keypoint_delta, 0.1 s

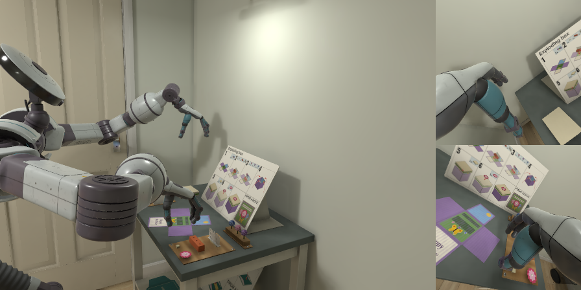R -123 523 1105, 5 100 1, 94 -5 34, 67, tips 22 13 154, 34 101 155, 9 100 155. L -122 302 1681, 0 100 0, -93 0 -36, 119, tips 22 14 152, 30 -130 154, 6 -130 154. Base. Camera 1400, 0 21 98, 100 -2 0

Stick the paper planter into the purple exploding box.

R528500454516499503480501501t500509500i500489500m500491500 L500500500500499500500500500 B500500500
